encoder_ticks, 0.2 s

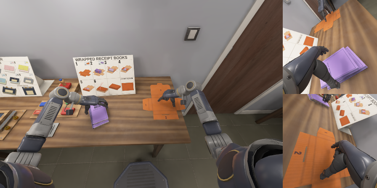R joints 45 39 -50 73 61 -80 -61, 530 -219 28, 0 0 -100, 47 88 0, 72, tips 15 -12 123, 15 105 124, 6 43 74, -10 40 66, -21 38 60. L joints 62 49 -69 75 80 -80 -68, 493 268 49, 1 -1 -100, -34 94 -2, 96, tips 15 19 119, 21 -113 120, 4 -113 121, -13 -114 117, -27 -108 100. Torso joints 615. Base. Head -4 50. Camera 111 -5 651, 64 -5 -77, -7 -100 0
2564,2489,1481,2874,2741,1141,1359,72,15,-12,123,15,105,124,6,43,74,-10,40,66,-21,38,60,2752,2610,1257,2903,2963,1138,1272,96,15,19,119,21,-113,120,4,-113,121,-13,-114,117,-27,-108,100,615,0,0,2048,2002,2617

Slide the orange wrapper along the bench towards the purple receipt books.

2562,2482,1480,2860,2738,1154,1345,72,15,-12,123,15,106,124,6,44,74,-10,40,66,-21,39,60,2752,2610,1257,2903,2963,1138,1272,96,15,19,119,21,-113,120,4,-113,121,-13,-114,117,-28,-111,97,615,0,0,2048,2002,2616
